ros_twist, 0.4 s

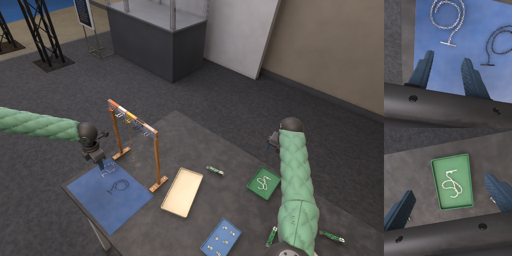R 1136 -211 197, 26 0 -97, 0 -100 0, 106. L 633 448 89, 3 0 -100, -10 -100 0, 43. Camera 328 -248 962, 62 40 -68, 59 -80 7

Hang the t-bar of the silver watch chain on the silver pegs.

right_twist: {linear: {x: 0.000, y: 0.000, z: 0.001}, angular: {x: 0.00, y: 0.00, z: 0.00}}
right_gripper: {position: 0.106}
left_twist: {linear: {x: -0.001, y: -0.002, z: -0.054}, angular: {x: 0.00, y: 0.06, z: 0.00}}
left_gripper: {position: 0.043}
